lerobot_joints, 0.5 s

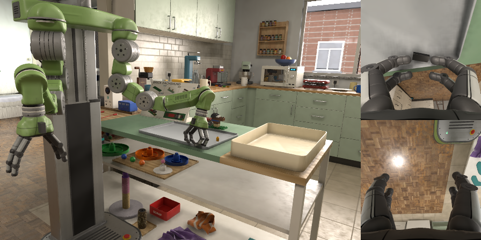R joints 36 -37 84 70 108 162 -18, 353 -395 96, 0 0 -100, 0 100 0, 126, tips 18 -74 147, 18 74 147, -18 74 147, -18 -74 147. L joints 23 -12 61 56 133 148 -92, 455 299 10, -6 -24 -97, 97 -24 0, 34, tips 18 25 130, 18 -25 129, -18 -25 129, -18 25 129. Torso joints 674. Base. Camera 1162 -743 407, -59 78 -21, 79 61 3
{"right_j1.pos": 36.0, "right_j2.pos": -36.6, "right_j3.pos": 84.3, "right_j4.pos": 69.8, "right_j5.pos": 107.6, "right_j6.pos": 162.0, "right_j7.pos": -18.3, "right_grip.pos": 100, "right_thumb_x.pos": 18.4, "right_thumb_y.pos": -73.8, "right_thumb_z.pos": 146.7, "right_index_x.pos": 18.4, "right_index_y.pos": 73.6, "right_index_z.pos": 146.7, "right_middle_x.pos": -18.4, "right_middle_y.pos": 73.6, "right_middle_z.pos": 146.7, "right_ring_x.pos": -18.4, "right_ring_y.pos": -73.6, "right_ring_z.pos": 146.7, "left_j1.pos": 22.7, "left_j2.pos": -11.9, "left_j3.pos": 60.7, "left_j4.pos": 55.9, "left_j5.pos": 132.8, "left_j6.pos": 147.6, "left_j7.pos": -92.2, "left_grip.pos": 27, "left_thumb_x.pos": 18.5, "left_thumb_y.pos": 24.9, "left_thumb_z.pos": 129.6, "left_index_x.pos": 18.4, "left_index_y.pos": -25.5, "left_index_z.pos": 129.4, "left_middle_x.pos": -18.4, "left_middle_y.pos": -24.9, "left_middle_z.pos": 129.4, "left_ring_x.pos": -18.4, "left_ring_y.pos": 25.0, "left_ring_z.pos": 129.2, "t1.pos": 674.4, "forward.pos": 0.0, "left.pos": 0.0, "turn_left.pos": 0.0}

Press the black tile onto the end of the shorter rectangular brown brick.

{"right_j1.pos": 36.0, "right_j2.pos": -36.6, "right_j3.pos": 84.3, "right_j4.pos": 69.8, "right_j5.pos": 107.6, "right_j6.pos": 162.0, "right_j7.pos": -18.3, "right_grip.pos": 100, "right_thumb_x.pos": 18.4, "right_thumb_y.pos": -73.8, "right_thumb_z.pos": 146.7, "right_index_x.pos": 18.4, "right_index_y.pos": 73.6, "right_index_z.pos": 146.7, "right_middle_x.pos": -18.4, "right_middle_y.pos": 73.6, "right_middle_z.pos": 146.7, "right_ring_x.pos": -18.4, "right_ring_y.pos": -73.6, "right_ring_z.pos": 146.7, "left_j1.pos": 22.7, "left_j2.pos": -12.0, "left_j3.pos": 60.5, "left_j4.pos": 56.0, "left_j5.pos": 132.9, "left_j6.pos": 147.5, "left_j7.pos": -92.0, "left_grip.pos": 20, "left_thumb_x.pos": 18.5, "left_thumb_y.pos": 21.4, "left_thumb_z.pos": 130.5, "left_index_x.pos": 18.4, "left_index_y.pos": -17.1, "left_index_z.pos": 130.3, "left_middle_x.pos": -18.4, "left_middle_y.pos": -22.0, "left_middle_z.pos": 130.7, "left_ring_x.pos": -18.4, "left_ring_y.pos": 18.3, "left_ring_z.pos": 130.8, "t1.pos": 674.4, "forward.pos": 0.0, "left.pos": 0.1, "turn_left.pos": 0.0}
